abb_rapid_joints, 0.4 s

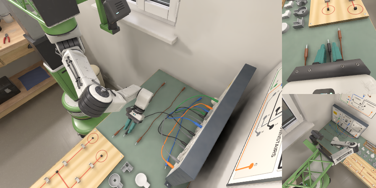R joints 24 94 -136 122 76 -100 11, 715 -44 887, 3 -77 -64, -100 -4 0, 23. Torso joints 466. Base. Camera 994 -226 1691, -39 43 -81, 76 65 -2
MoveAbsJ [23.8,93.5,-135.8,122.2,75.6,-99.6,10.9], vmax, fine, tool0;
g_MoveTo 23.0;
Set_torso [465.8];
Set_base [0.0,0.0,0.0];

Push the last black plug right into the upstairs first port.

MoveAbsJ [24.2,92.6,-136.9,121.4,74.0,-98.9,10.5], vmax, fine, tool0;
Set_base [0.1,0.0,0.0];
